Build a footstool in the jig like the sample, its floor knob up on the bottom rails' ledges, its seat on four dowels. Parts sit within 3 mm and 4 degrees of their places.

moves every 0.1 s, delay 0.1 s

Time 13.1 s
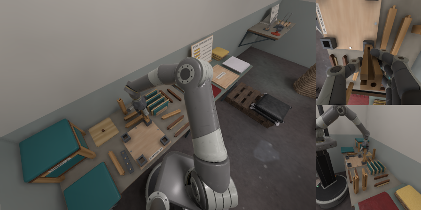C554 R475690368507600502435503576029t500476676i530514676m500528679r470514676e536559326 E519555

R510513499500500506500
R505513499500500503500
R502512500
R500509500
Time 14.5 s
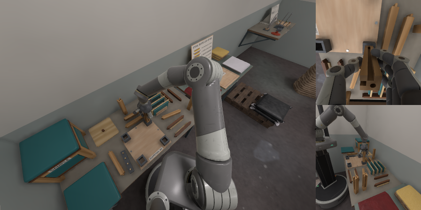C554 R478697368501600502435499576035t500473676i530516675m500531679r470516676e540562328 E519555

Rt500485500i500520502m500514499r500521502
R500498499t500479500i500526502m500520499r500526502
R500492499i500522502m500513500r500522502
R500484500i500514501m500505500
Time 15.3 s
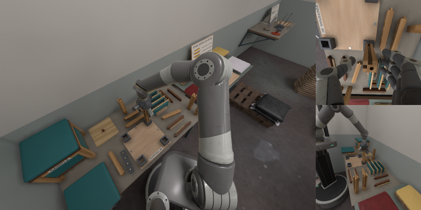C554 R479676368501600503436498577074t500451676i530547678m500548679r470547678e544552321 E519555

R527464511499511500500
R546484519499519500500
R556497523499522500500
R556501523499523500500e525499497
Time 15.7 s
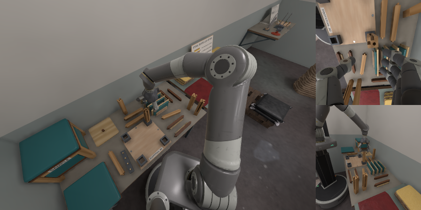C554 R499670376501600502460499592074t500451676i530547678m500548679r470547678e553546314 E519555

R556503522499523500500
R556503523500523500500
R556502523500523500500
R555502522500522500500
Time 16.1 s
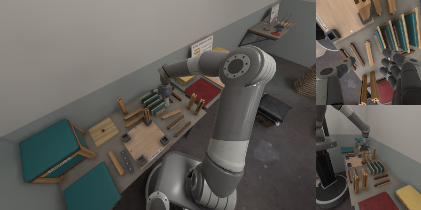C554 R523671386501600501494500600074t500451676i530547678m500548679r470547678e562547314 E519555

R556502522500522500500
R556502523500523500500
R555502522500523500500e520509503
R556503522500522500500
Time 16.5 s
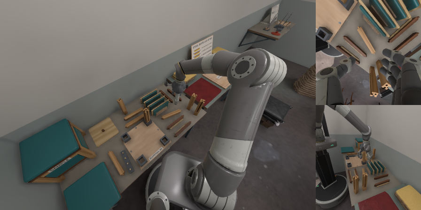C554 R545672394501600500525500597074t500451676i530547678m500548679r470547678e571550315 E519555

R556503522501522500500
R555502522501523500500
R554501522501522500500
R551502521500520500500
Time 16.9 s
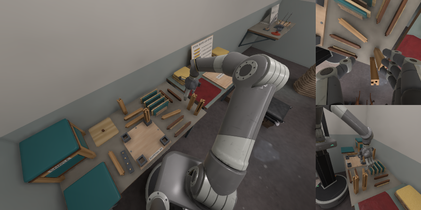C554 R569673404500600500556500583074t500451676i530547678m500548679r470547678e578556318 E519555

R541502517500517500500
R528501511501512500500
R514500505
R504500501501501499500
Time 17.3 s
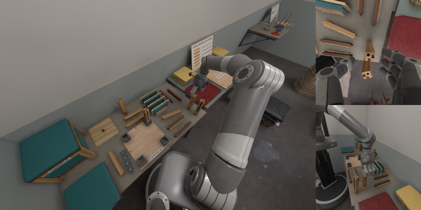C554 R582673409499600500571501571074t500451676i530547678m500548679r470547678e581561320 E519555

hold
hold
R500508500500500500500t500504500i500496500m500496500r500496500
R500519501t500512500i500488500m500488499r500488500
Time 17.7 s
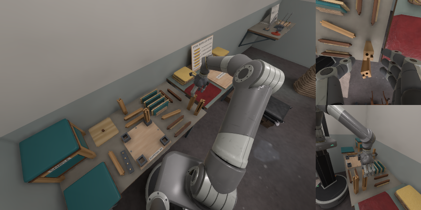C554 R583675409500600500571500571074t500451676i530547678m500548679r470547678e581561321 E519555

R499530501i500488500r500488500
R499535501t500512500i500488500m500487500r500488500e506518510
R500537499t500513500i500487500m500488500r500488500
R501535499t500513500i500487500m500488500r500488500
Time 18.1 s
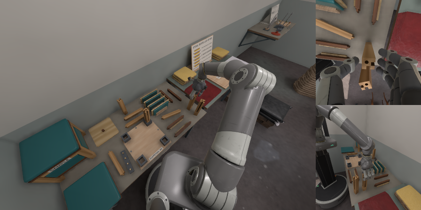C554 R582689409500600500571500571045t500464676i530532678m500533678r470532678e583569325 E519555

R499529500t500513500i500487500m500488500r500488500
R499522500t500504499i500498500m500498500r500498500
R501515500t500513495i500495498m500494498r500495498
R501511500t500523490i500491496m500487495r500491496
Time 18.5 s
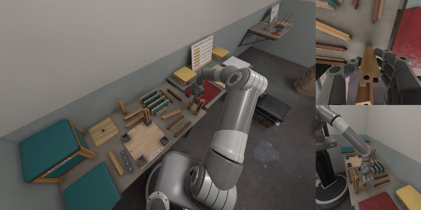C554 R582700409500600500571500571031t500473676i530523678m500528678r470524678e584574328 E519555

R500507500t500528488i500486495m500482494r500486495
Rt500523490m500479493
Rt500520492i500492498m500473492r500492498
Rm500470492
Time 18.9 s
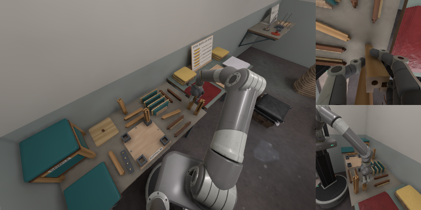C554 R582700410500600501571499571027t500482673i530510673m500533678r470510673e584575328 E519555

hold
Rt500516494m500470492r500500501
Rt500515495i500501501m500475494r500501501
Rt500513495i500502501m500476494r500502501
R499502499t500511496i500503501m500477495r500503501
R499493498t500509497i500503501m500478495r500503501
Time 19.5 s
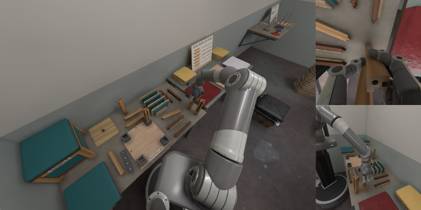C554 R582700410500600501571499571028t500482673i530509674m500533679r470510674e583574328 E519555

R496481496t500508497i500503501m500479495r500503501
R487468487499500500500t500508497i500503501
R475464475t500507498r500502501
R464473466498501500500t500507498i500502501r500502501e489465479
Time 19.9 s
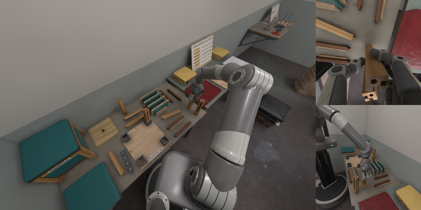C554 R576689404500600500571500571028t500480674i530512675m500532680r470513675e580563322 E519555

R459484462m500479494
R456492461497501500500t500507497i500502500m500481494r500502500
R453494461m500483495
R452495463498501501500t500507497i500502500
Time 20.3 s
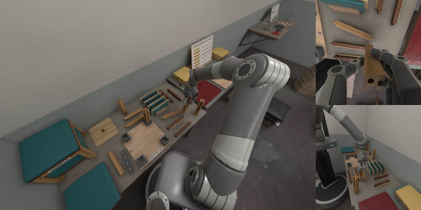C554 R557684387501600498572501570029t500478675i530514675m500530679r470515675e573551315 E519555

R452495464497501501500t500509497i500501500m500480494
R451495465497501500500t500512496i500499500m500479493r500499500
R450495467498501500500t500513495i500498500m500479493r500498500e480487492
R449494468498501500500m500479493
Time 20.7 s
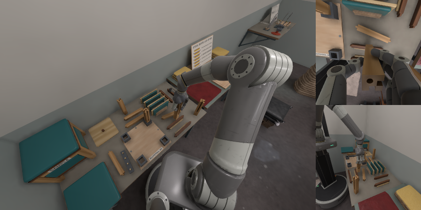C554 R533682370500600495573503568028t500478675i530514675m500530679r470514675e563544310 E519555

R450495470
R448495472497501501500t500512496
R446495473t500511496m500481494
R446495475498500500500
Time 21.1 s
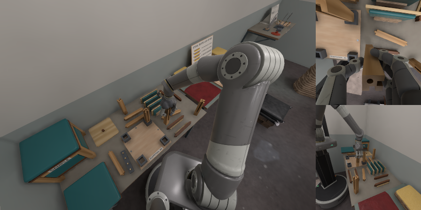C554 R512680359500600492574505567028t500478675i530513675m500530679r470513675e552541308 E519555

R446495476498501500500
R445495477498501500500t500510496i500501500r500501500
R445495479498501500500t500510497e477505504
R444495481498501501500
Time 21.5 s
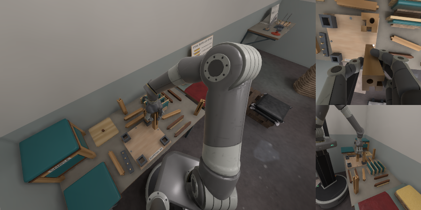C554 R485678348501599489575506566029t500478675i530514675m500530679r470514675e541541308 E519555

R443495483498501501500m500480493
R442495484
R442495485498500501500
R442495487498501501500
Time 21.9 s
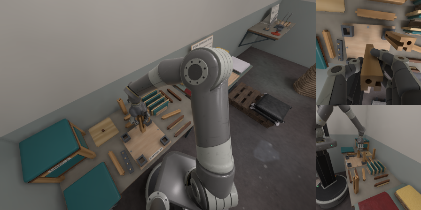C554 R463676342500599487575508565029t500477676i530514675m500529679r470514675e528545311 E519555

R443495489498501500500
R443499490
R447504491499501501500e469522508
R465512495
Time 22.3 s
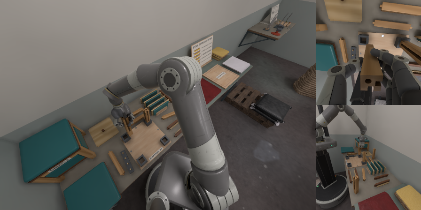C554 R436677337500599484577510564029t500477676i530514675m500529679r470514675e513554314 E519555

R484517499
R496512500
R500504500
hold
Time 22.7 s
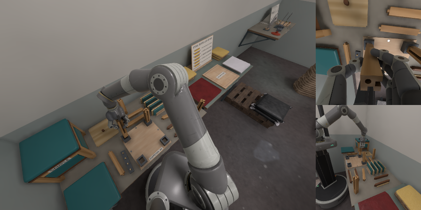C554 R433682337500599484577510564029t500477676i530514675m500529679r470514675e509558316 E519555

hold
hold
hold
R498505499499500501500
R496511498498501501500
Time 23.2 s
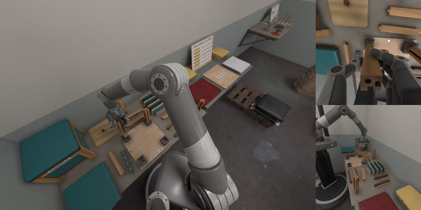C554 R433682337499599484576511563029t500477676i530514675m500529679r470514675e509559316 E519555

R497511498498501500500
R499506499
R501502502
R502500505
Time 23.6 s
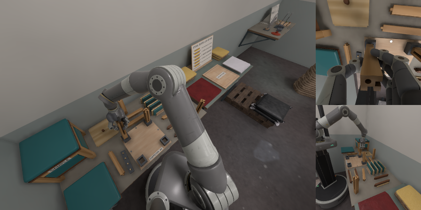C554 R432686336499598482577512563029t500477676i530514675m500529679r470514675e508561318 E519555

R501500505
R500501502
R500503497503500500500
R500506492506500500500
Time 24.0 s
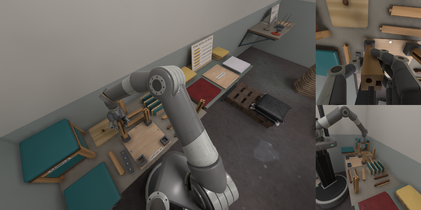C554 R432687337499599483577512563028t500477676i530514675m500529679r470514675e508562317 E519555

R499507485509500499500
R499509483511500499500
R499512485509500499500
R500514490506500499500
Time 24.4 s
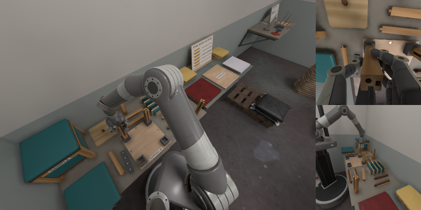C554 R432691332500600495577503564028t500477676i530514675m500529678r470514675e503557311 E519555

R500513495
R500511498
R500508500
R500505500
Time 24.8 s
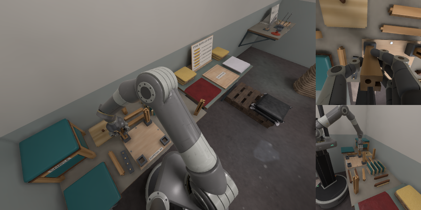C554 R432696330500600499577500564029t500477676i530514675m500529679r470514675e500559310 E519555

R501502500
R501501500
hold
hold
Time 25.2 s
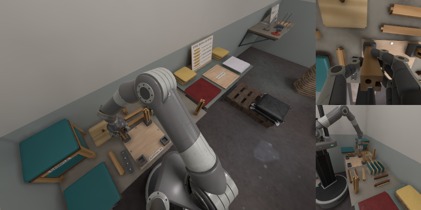C554 R432697330500600499577500564031t500476676i530514675m500530679r470514675e499559310 E519555

Rt500505498m500490497
Rt500499500m500499500
R500500500t500498500i500502500m500501500r500502500
Rt500497500i500503500m500503500r500503500
Rt500497500i500505500m500504500r500505500
Rt500491500i500511501m500507500r500511501
Rt500484500i500521502m500514499r500520502
R500498499t500478499i500526502m500520499r500526502
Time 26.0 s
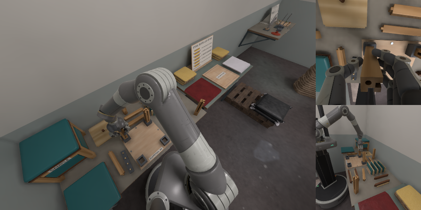C554 R432697330500600499577500564047t500468676i530525676m500538679r470525676e499559310 E519555

R500492499t500482500i500522502m500514500r500522502e505496500
R500485500m500505500e508493499
R501475501m500498500
R500466500t500498500
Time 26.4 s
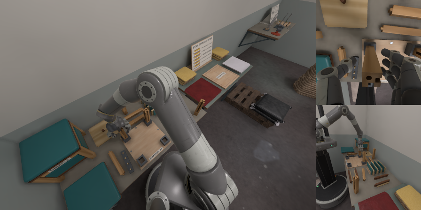C554 R432690330500600499577500564075t500451676i530546678m500550678r470546678e502556309 E519555

R500456501
R499451505500499500500i500501500r500501500
R496462524502498502500
R492480544504497503500
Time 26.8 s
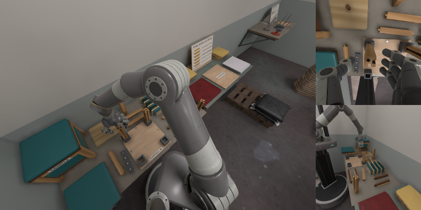C554 R431672335498600501576500565074t500450676i530547678m500548678r470547678e508548305 E519555

R490495554504497503500
R490502556504497503500e499521522
R490504556504496504500
R490504556505496505500
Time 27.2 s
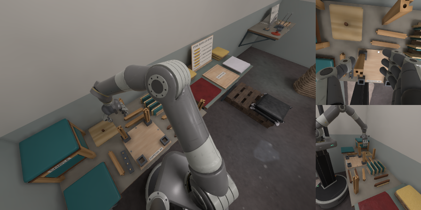C554 R427671355494600506573500568074t500450676i530547678m500548678r470547678e508556313 E519555

R490504557505496505500
R489504556505496505500
R490504555505497505500
R491503551505497505500
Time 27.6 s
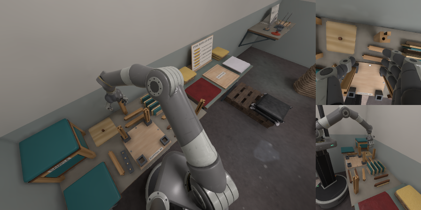C554 R422672380488599511569500573074t500450676i530547678m500548678r470547678e505568321 E519555

R493502541505497504500
R495502528504498503500
R497501514
hold
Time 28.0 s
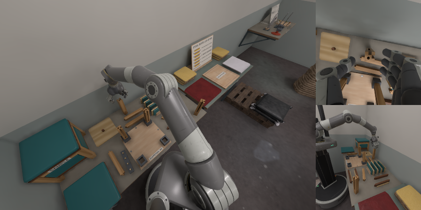C554 R419674396483597515566500575074t500450676i530547678m500548678r470547678e504576325 E519555

hold
hold
R500509500t500504500i500496500m500496500r500496500
R501519500500500501500t500512500i500488500m500488500r500488500
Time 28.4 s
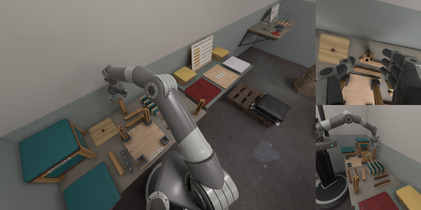C554 R419674397482597516566500575074t500450676i530547678m500548678r470547678e504577325 E519555

R501529500i500488500m500488500r500488500
R501535500t500512500i500488500m500488500r500488500e499517508
R500537499t500512500i500487500m500488500r500487500e498520509
R500536500t500513500i500487500m500488500r500487500
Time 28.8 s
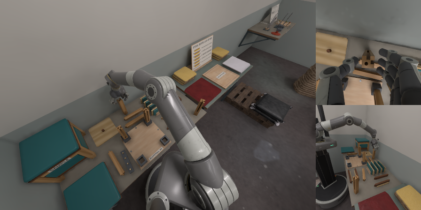C554 R419687396482597516566500575050t500462676i530534678m500535678r470534678e503584329 E519555

R500529500t500513500i500487500m500487500r500487500
R500522499t500504499i500498499m500498499r500498499
R500515500t500512496i500495498m500494498r500495498
R501512500t500522491i500491496m500488496r500491496
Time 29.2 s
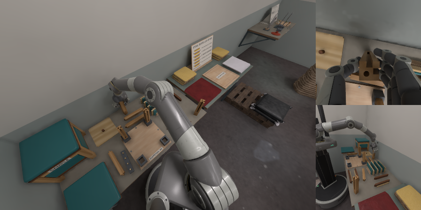C554 R419699396482597516566500575032t500472676i530523678m500527678r470523678e502590330 E519555

R500506500t500528487i500486495m500483494r500486495
Rt500524489m500480494
R500503500t500522490i500492498m500473492r500492498
Rt500520491i500495499m500470491
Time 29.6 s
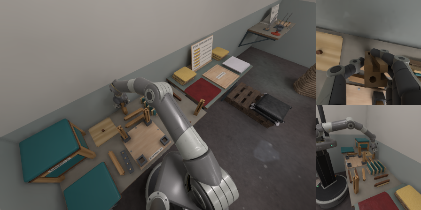C554 R419701397482597517566500575028t500480673i530513674m500531678r470510673e501590330 E519555

hold
hold
R501490498
R503478494499498500500t500520492i500497499
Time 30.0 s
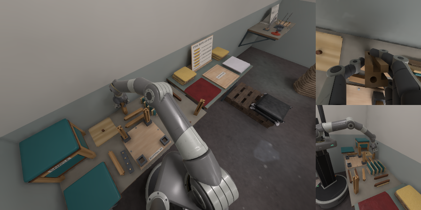C554 R420700396482597516566500575027t500480673i530512674m500531679r470507673e502589330 E519555

R509466482499493500500
R517464467499488500500t500518493i500498500r500501501
R525471456498484500500t500517493i500499500m500473492
R530482451497481499500t500516494m500476493r500502501e537462495
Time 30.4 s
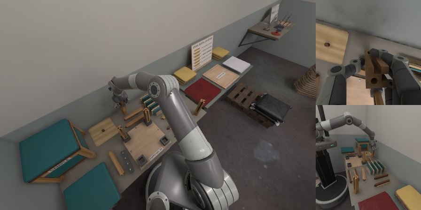C554 R424688386480597513556500583028t500480673i530512675m500531679r470508673e512571327 E519555

R534489450496479499500t500515494i500499500m500477493
R537492451496479498500t500514495i500501500m500476493r500502501
R540493452497478498500t500513495
R541493455497478498500t500512495m500475492r500502500
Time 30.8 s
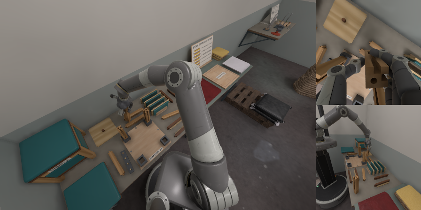C554 R439683364479598503528503596028t500480674i530512675m500531679r470509674e528558323 E519555

R544493458496478498500r500502500e538483492
R547493460497478497500t500512496e538485492
R550493463497478497500m500474492e537485490
R551492466497478497500m500473491e536485488
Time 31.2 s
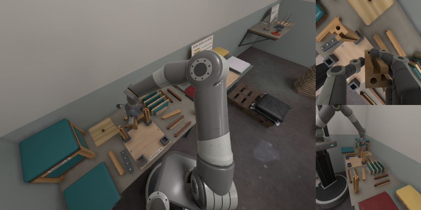C554 R462680344483598493491505599028t500479674i530512675m500531679r470511674e544549318 E519555

R553493470497478497500e536487485
R555493473497478497500t500513495m500477493e534487483
R557493475498479497500e534487480
R557494478498479497500t500512495i500501501
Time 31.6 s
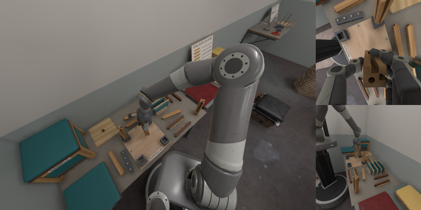C554 R483677333489599487463508593028t500479675i530512675m500530679r470511674e560543309 E519555

R557497481498480496500
R553502486499482497500
R537511491499487498500
R520518495499493498500t500511496r500501501
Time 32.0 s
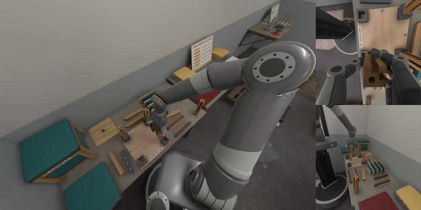C554 R506677325496599485439510579028t500479675i530513676m500530679r470511674e570539302 E519555

R507513499499497498500
R501504500i500501500
Rm500478493
hold
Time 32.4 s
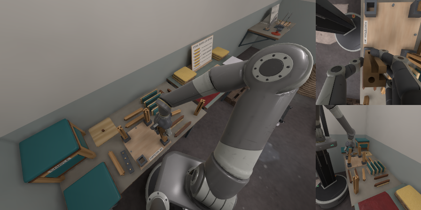C554 R509682324498599483436512576028t500479675i530514676m500530679r470512675e569541304 E519555

R501500500
R503505497503501500500
R505511495505502500500
R504510496503502500500
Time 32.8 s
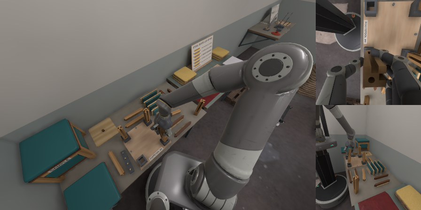C554 R510684323498599486437510577028t500479675i530514676m500530679r470512675e568540303 E519555

R501506499
R497503500
R495500500t500510497m500477492e500503503
R496500500501500500500
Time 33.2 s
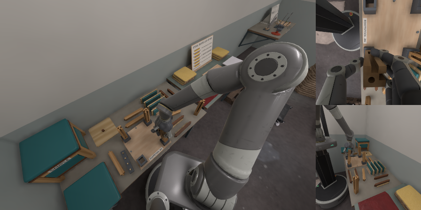C554 R510686323498599487438509578028t500479675i530514676m500530679r470512675e567541305 E519555

R498501500501500501500
R503504500500500503500
R508506500500500506500
R514508499501500509500
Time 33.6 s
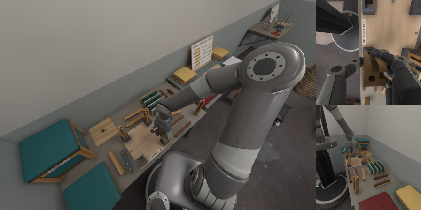C554 R510688323495599488438507578028t500478675i530514676m500530679r470512675e570542305 E519555

R517510498502500511500
R515512498501500509500
R510514500501500506500
R504514500
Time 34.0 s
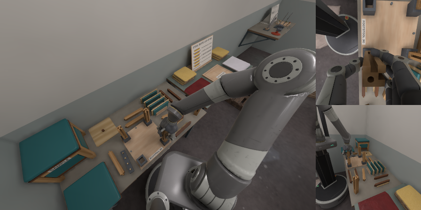C554 R516692323482598489438497578028t500478675i530514676m500530679r470512675e581545305 E519555

R501512500500500501500
R500508500
R501505500t500510497m500478493r500501500
R500502500
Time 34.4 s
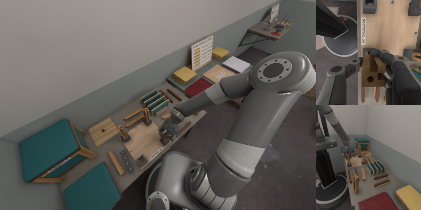C554 R517697322480597489438496578028t500478675i530514676m500530679r470512675e580548308 E519555

Rm500480493
Rm500479493
hold
R500501499t500507498m500483495
Rt500502499m500494499
